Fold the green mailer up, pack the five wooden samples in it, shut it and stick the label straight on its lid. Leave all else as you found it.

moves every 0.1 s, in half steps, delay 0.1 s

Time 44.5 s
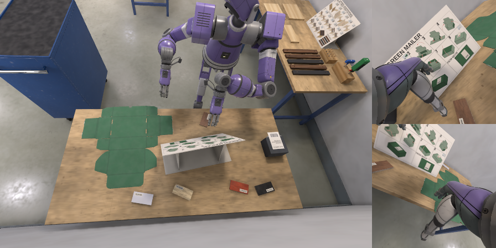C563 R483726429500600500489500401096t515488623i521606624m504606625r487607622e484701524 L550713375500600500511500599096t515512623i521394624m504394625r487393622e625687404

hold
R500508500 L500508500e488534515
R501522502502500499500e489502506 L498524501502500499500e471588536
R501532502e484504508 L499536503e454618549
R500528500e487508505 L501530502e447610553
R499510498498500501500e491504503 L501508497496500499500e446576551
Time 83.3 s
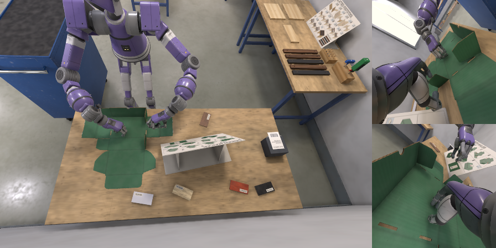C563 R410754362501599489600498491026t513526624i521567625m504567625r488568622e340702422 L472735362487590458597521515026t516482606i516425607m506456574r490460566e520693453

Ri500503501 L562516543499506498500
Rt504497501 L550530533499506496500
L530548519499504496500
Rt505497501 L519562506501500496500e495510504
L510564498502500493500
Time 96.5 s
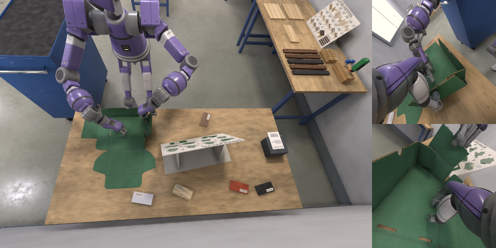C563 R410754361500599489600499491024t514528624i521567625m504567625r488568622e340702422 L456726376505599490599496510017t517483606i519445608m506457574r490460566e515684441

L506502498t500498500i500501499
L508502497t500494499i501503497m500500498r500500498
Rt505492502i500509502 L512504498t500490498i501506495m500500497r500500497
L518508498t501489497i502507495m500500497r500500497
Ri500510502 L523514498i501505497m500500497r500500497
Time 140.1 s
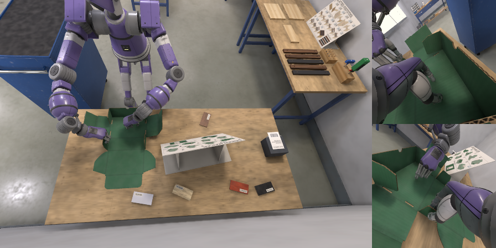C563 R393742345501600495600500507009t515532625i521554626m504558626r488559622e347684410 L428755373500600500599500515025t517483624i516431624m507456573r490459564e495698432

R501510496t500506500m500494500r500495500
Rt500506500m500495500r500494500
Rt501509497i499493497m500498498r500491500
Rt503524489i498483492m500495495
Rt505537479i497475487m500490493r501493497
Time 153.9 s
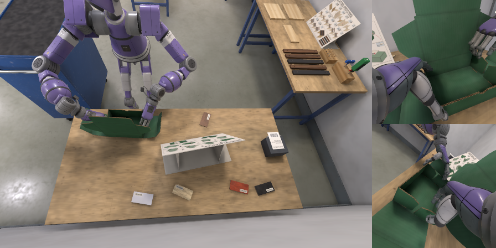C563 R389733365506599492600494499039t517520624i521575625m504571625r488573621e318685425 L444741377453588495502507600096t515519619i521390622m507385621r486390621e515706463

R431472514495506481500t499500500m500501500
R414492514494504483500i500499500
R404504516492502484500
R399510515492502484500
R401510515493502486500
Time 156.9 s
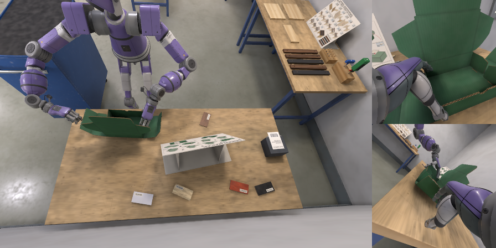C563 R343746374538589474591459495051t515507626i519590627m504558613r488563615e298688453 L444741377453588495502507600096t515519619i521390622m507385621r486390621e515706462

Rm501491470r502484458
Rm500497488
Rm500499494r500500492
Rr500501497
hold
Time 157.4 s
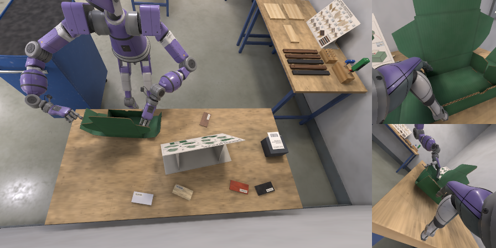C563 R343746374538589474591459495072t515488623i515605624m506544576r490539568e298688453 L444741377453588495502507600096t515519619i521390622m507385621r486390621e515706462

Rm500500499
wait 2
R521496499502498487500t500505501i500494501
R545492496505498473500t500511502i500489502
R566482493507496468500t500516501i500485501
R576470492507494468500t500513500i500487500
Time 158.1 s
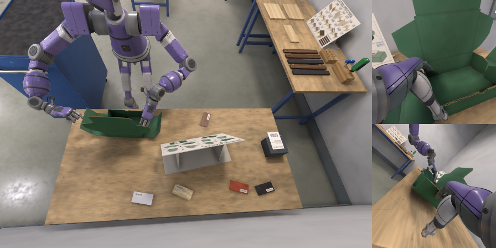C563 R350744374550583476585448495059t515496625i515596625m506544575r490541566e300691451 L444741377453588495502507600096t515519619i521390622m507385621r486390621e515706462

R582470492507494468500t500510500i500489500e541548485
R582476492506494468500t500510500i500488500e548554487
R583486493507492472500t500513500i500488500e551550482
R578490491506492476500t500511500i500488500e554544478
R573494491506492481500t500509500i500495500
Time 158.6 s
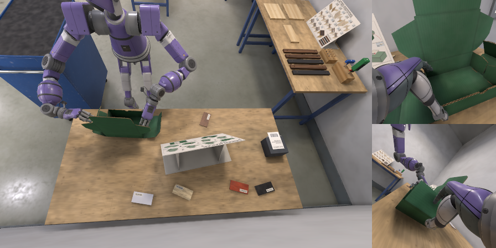C563 R372737372573567485567426496029t515515625i515574625m506544575r490541566e311703446 L444741377453588495502507600096t515519619i521390622m507385621r486390621e515706462

R573496491507492485500t500501500i499500500
R568496493507492491500t501509498i501489498m500500499r500500498
R555496493506494500500t501507498i501489498m500500497r500500497
R540496492503494509500t500505499i501491499
R524496491502496518500t500504500i500496500
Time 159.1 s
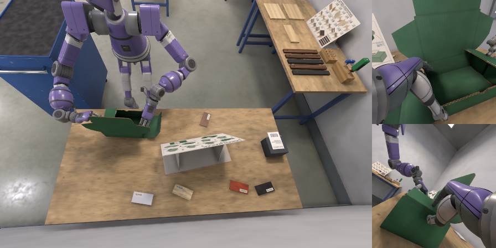C563 R390736370579561495561421496015t516524623i516564624m506544572r490541564e323709440 L444741377453588495502507600096t515519619i521390622m507385621r486390621e515706462

R514502493501500527500t500504500m500500499r500500499
R509508497501500533500t500505499i500497499
R506512500502500535500t500505499i500495499m500500499r500500499
R508512499502500535500t500503500m500500498r500500499e482468485
R506514500501500533500r500501498e485468482
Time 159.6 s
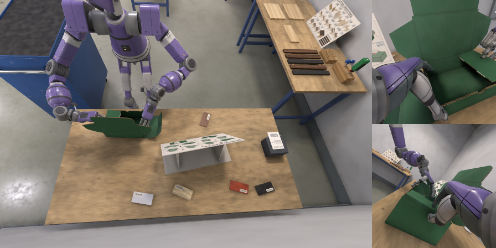C563 R392737369559581497581441496010t515528623i516562625m506543571r490541563e320703436 L444741377453588495502507600096t515519619i521390622m507385621r486390621e515706462

R506516500501500533500m500500497r500501498
R506516500502500535500t501500500i500497499r500501497
R504514499502500535500t500499500i500499500
R502514499503500537500t500498500i500501500r500499500
R502512499503500537500i500502501m500500501r500499502
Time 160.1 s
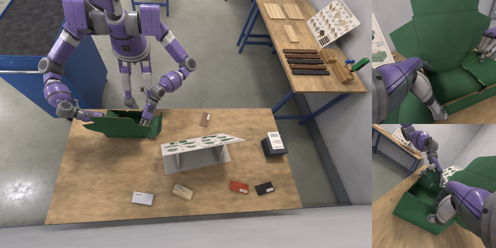C563 R393740369530595498595470495010t515527624i516560624m506544567r490542559e318695431 L444741377453588495502507600096t515519619i521390622m507385621r486390621e515706462

R502512499501500538500t500499501m500500502
R502512499500500536500t500498501i499507501m500500503r500499506
R500510500502500523500i499507500
Ri499506500m500500502
Ri500503500m500500502
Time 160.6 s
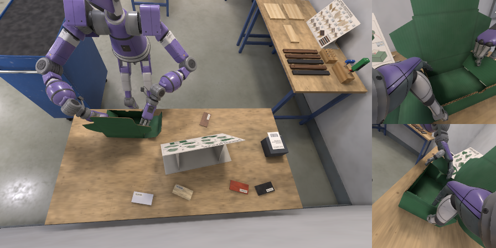C563 R392742369503600500600497495018t515524624i515570625m506543570r490540566e321690425 L444741377453588495502507600096t515519619i521390622m507385621r486390621e515706462

Rm500500502
Ri500499500m500500502
Rm500500502
Rt500503500i500501500m500500502
R507504495500498511500t500505500i501500500
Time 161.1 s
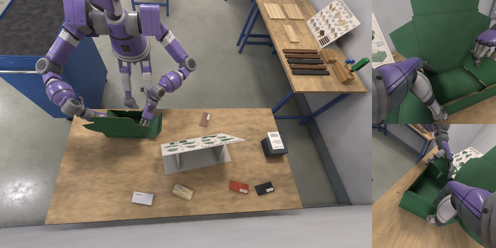C563 R392742369504600500600496495019t515524625i515572625m506543573r490540566e321690425 L444741377453588495502507600096t515519619i521390622m507385621r486390621e515706462

R512506491500496519500t500505500i500499500
R510508492500498523500t500505500i500499500
R503510497500500523500t500501500i500499500
R499512498501500521500t501517495i502483496m500500498r500501498e517484483
R497512499500500519500t503527489i504471491m500500497r500500497
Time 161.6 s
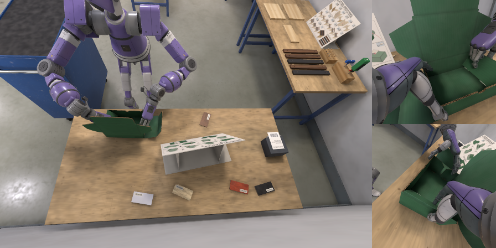C563 R393744368486599501599514497014t515529625i515573625m506543574r490540566e326688420 L444741377453588495502507600096t515519619i521390622m507385621r486390621e515706462

R497512499499500515500t502522492i503477493m500500497r500500497
R498512501500500511500t502522492i503477493m500500497r500500497
R500514500t502522492i503477492m500500497r500500497
R500516500t502523491i503476492m500500497
R498518501t502525490i502476491m500500497r500501498
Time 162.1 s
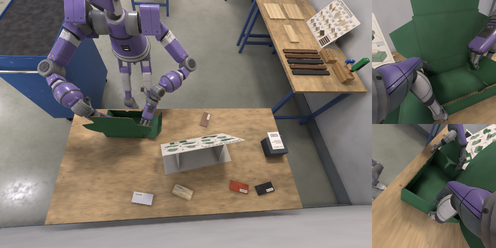C563 R393745368476597500597524496005t516535623i517565624m506543569r490540561e329685418 L444741377453588495502507600096t515519619i521390622m507385621r486390621e515705463

R499518503t502526489i502477491r500501498
Rt503528488i503478491m500501498
R498514501t504529486i504478491r500501499 Lr502503501
hold
Rt504530485i504477490m500500499r500501499
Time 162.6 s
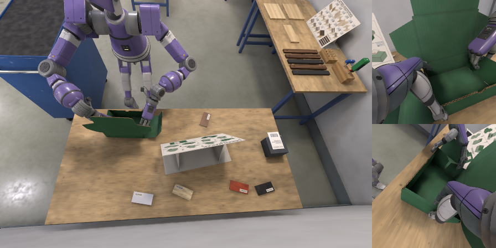C563 R393746368476597500597524496004t515535623i516562623m506545566r490542559e330686418 L444741377453588495502507600096t515519619i521390622m507385621r486390621e515705463

Rt504531485i504476490
Rt505532485i504475489m500499499
Rt504533484i501474488m500499499r500500499
Rt504534483i499474488
R499520503t504535482i501474487m500499498
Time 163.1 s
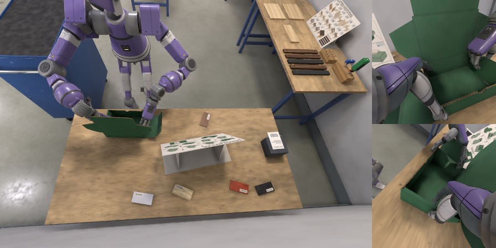C563 R393746368476597500597524496003t516535623i519561623m506545565r490542557e330686418 L444741377453588495502507600096t515519619i521390622m507385621r486390621e515705463

R499528503t506536481i503473487
R498530501t507537480i504474487
R498530501t505537480i505473485m500499500 Lt500502499i500496497m497500499r502493495
R496532501502500499500
R496532501t505538479r500500501 Li500497498m497501500r502496497
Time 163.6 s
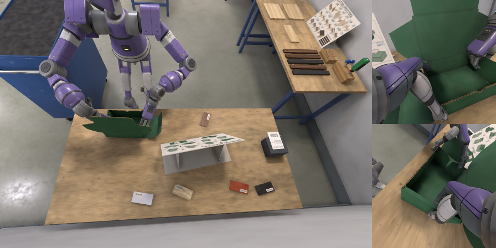C563 R393748368476597500597524497001t515534623i517555621m506546562r490543555e330687418 L444741378453588495502507600096t515520619i521388620m507383620r485388619e515705462

R496532501 Lt500501499i500498499m497501500r503496497
R496530501 Lm496502501
Lr503497498
Lm495503501
Rt505537481i504480489r500500502 Lr504498499
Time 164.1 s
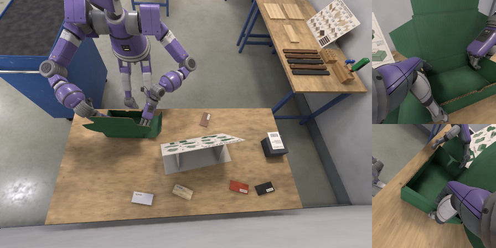C563 R393748368475597499597525497000t515534623i517553620m506545562r490543554e331687417 L444741378453588495502506600096t515521617i521385618m506383619r486384616e515706463

R496520501t504531486i503486493m500499500 Lm495503500
R496512501t503526490i502491497
R496508501t502521492i501495498 Lm494503501r505498499
Rt502518494i501497499 Lm494503501
R496506501t502516495i500497499 Lm493503501
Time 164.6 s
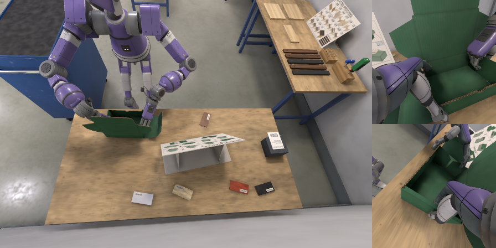C563 R393748368475597500597525497002t515533623i518555621m506545563r490543554e330687417 L444741378453588495501507600096t515522617i521385618m506384619r486384616e515706463

R496502501i500497499 Lr506498500
R498494501501500491500i500496499m500500499
R498484501500500483500 Lr507499500
R497480499499502475500 Lm493503501r507500500
R496484499499502468500 Lr507501500
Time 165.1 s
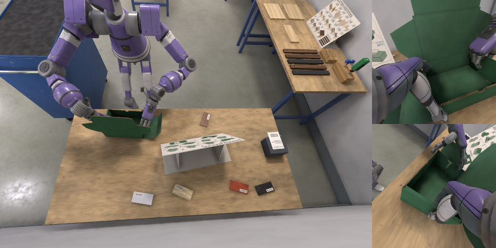C563 R393746368482598500598518497005t515531624i517556622m506547563r490543555e328687419 L444741377453588495502507600096t515522617i521385618m505384619r486382616e515706462

R496488499500500466500i501497499 Lm493503502
R493488498500500466500t502520494i500498499m500498499 Lm493504502r507502500
R494492500500502464500m500498499
R494494500500502464500t502525492i500496498m500498499 Lr507502500
R493498498499502468500t502527492i501494498m500498499 Lr507502500
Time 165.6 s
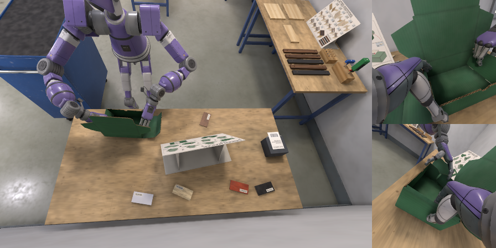C563 R392743369511599500599489497014t515524626i517558623m506548565r490543556e322691425 L444741377453588495502507600096t515521617i521385618m505385620r487382616e515705462

R493502498500502470500t502530490i501493497m500498499 Lr506503501
R496508499501500478500t503533489i502491496m500498499
R498510501t503534489m500498499 Lm492502500r506503501
R500510500t504539486i502489496m500498500
R500510500t504542484i501487495e498502501
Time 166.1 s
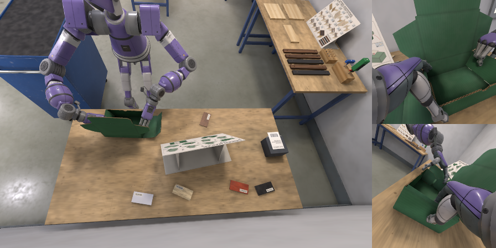C563 R392745368526597499597474497015t515523626i518556622m506550567r490543556e321695429 L444741377453588495503507600096t515522617i521385618m505385620r487383616e515705462

R500508500t504541483 Lr506504501
Rt504537487i501493497m500498500
Rt504533488i501497498 Lm491501499
R502506499t503530490i500499499
Rt503532489m500497500 Lm491500499
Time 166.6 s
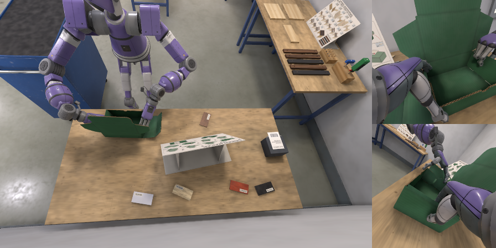C563 R392745368526597498597474498014t515524625i517554621m506552568r490544556e320695429 L444741377453588495502507600096t515522617i521385618m505386620r487383616e515706462

Rt505544480i502486493 Lm491499500r507505501
R502504499t507550474i504479488
Rt507551474 Lr507505502
R502502499i504482490 Lm490499499
Rt506548476 Lr507506502
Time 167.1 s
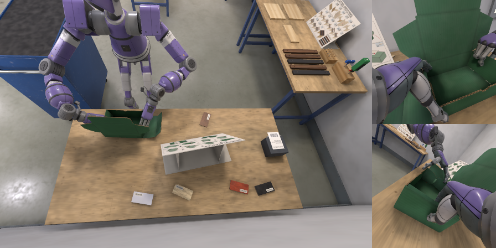C563 R391745368525597498597475498012t515525625i518551620m506552568r490544556e320695429 L444741377453588495502507600096t515522617i521385618m505385620r487382615e515706462

hold
Rt507548475
Rt507549475 Lr507507502
R503508501t507548476
R503514501 Lm489499499r507507503
R502520499 Lr507508503
R502526499
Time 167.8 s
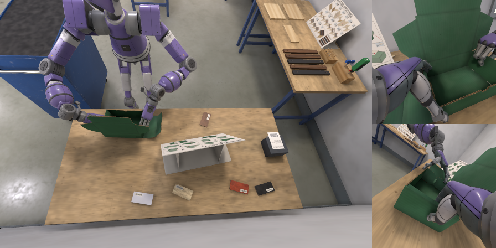C563 R392745368525597498597475498012t515525625i517551620m506552568r490544556e320695429 L444741378453588495502507600096t515522617i521385618m505385620r487382615e515706462

R502532499t506548476i504480488 Lm489499499
R502536499 Lr508509503
Ri504481488 Lr508510503
hold
Lr508511503
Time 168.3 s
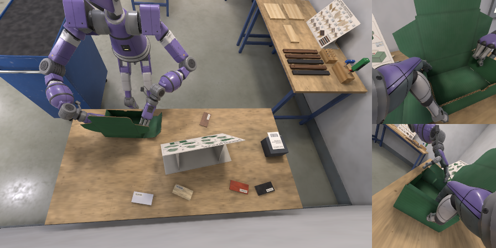C563 R392746368525597496597475498011t516525625i518550620m506552568r490544555e320695429 L444741378453588495503507600096t515522617i521385618m504384620r487382615e515706462

hold
Rt504543482i503484491m500498500 Lr508512503
R500526500t501519495i501493496m500499500
R501516502t500501500i500499500m500500501r500500501
R500508500t500501500i500499500m500500501 Lr509512504
R500502500t500501500m500499500
R496496501t500513498i498510504m501491505r500496510 Lm489498499r509512504
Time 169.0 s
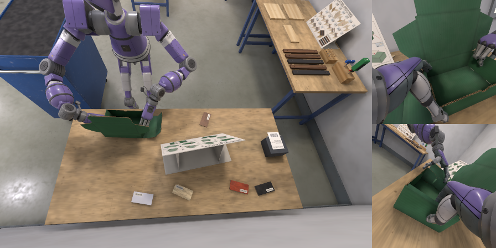C563 R392745368526597498597474498015t515522625i517551621m506553569r490544555e320695429 L444741377453588495503507600096t515522617i521385618m504385620r487383615e515706462

R490490502503502497500t500520496i499504502m501492504r500496508
R484490502t502526493i501493497m500495501r500499503
R484494502t502525493i503483493m500499497r500500497 Lm489497498
R487498500t502521494i503485494 Lt501500500m489496498
R491502499t502521495i502490496m500499496r500500497
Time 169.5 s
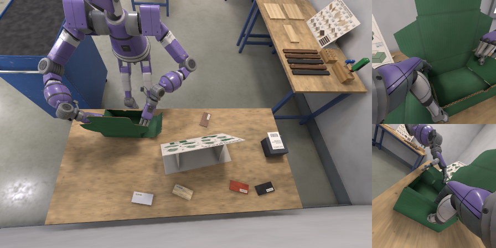C563 R390743369527596499596473497012t515526625i516556623m506548574r490541561e319695430 L443741377453588495503508600096t515522617i521385618m505387621r487384616e515706462

R496508499t502519495i501495498m500499496r500501497 Lm488494497
R496508499t502518495i500496498 Lt499500500
R496506499t502516496i500498499m500499496r500501498 Lm487493497
Rt502514497 Lr509510503
Rt502515497i501496499r500501499
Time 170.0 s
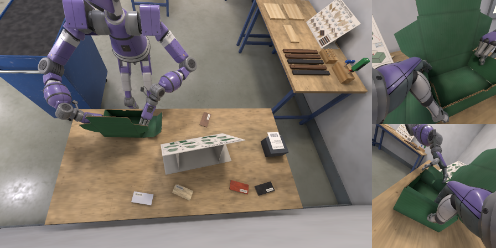C563 R389744369527596499596473497011t514526625i517554622m506550572r490542557e319695430 L443741378453588495503508600096t516522617i521385618m505387621r487384616e515706462

Ri501495498r500501499 Lm487493496
Lm487493496
Rt502514497i500498499 Lm486492496
R498502501501500497500t502513497
R498496501501498496500
R501494502500498489500t502514497i501496499 Lm486492496
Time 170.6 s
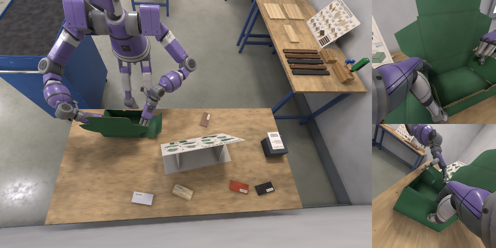C563 R389744369527596499596473497012t515526625i517556623m506551571r490543556e319695430 L443741378453588495503507600096t515522617i521385618m505385620r487383616e515706462

R504494501500500483500i501494498 Lt501500500r509511503
R506498500499500479500
R506500500499500479500i500496499m500499499 Lm486493496
R508502499501500485500t501513497i500499500 Lt502500501r509512503
R509504501t501512497i500501500m500498499 Lm486494496
